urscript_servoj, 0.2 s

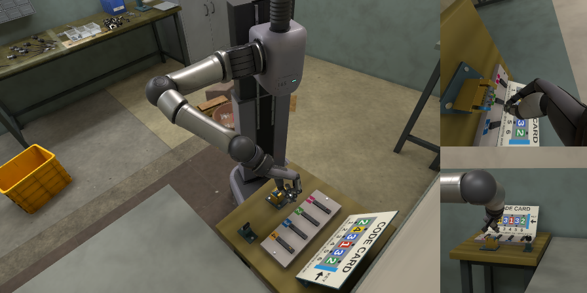R joints 113 77 49 120 -79 -17 -60, 489 -167 64, 58 2 -82, 18 97 15, 0, tips 12 35 104, 14 45 105, 6 36 58, -8 35 51. Torso joints 707. Base. Camera 847 -413 695, -70 13 -70, 29 95 -11
servoj([1.9758, 1.3498, 0.8571, 2.0863, -1.3844, -0.2908, -1.0527])
rq_move(255)
set_thumb([0.012, 0.035, 0.104])
set_index([0.014, 0.045, 0.105])
set_middle([0.006, 0.036, 0.058])
set_ring([-0.008, 0.035, 0.051])
set_torso([0.707])
set_base([0.000, 0.000, 0.0000])

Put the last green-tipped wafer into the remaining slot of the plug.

servoj([2.0325, 1.3505, 0.8206, 2.1805, -2.0822, -0.3408, -0.2199])
set_thumb([0.013, 0.039, 0.103])
set_index([0.014, 0.041, 0.104])
set_middle([0.006, 0.036, 0.057])
set_torso([0.706])
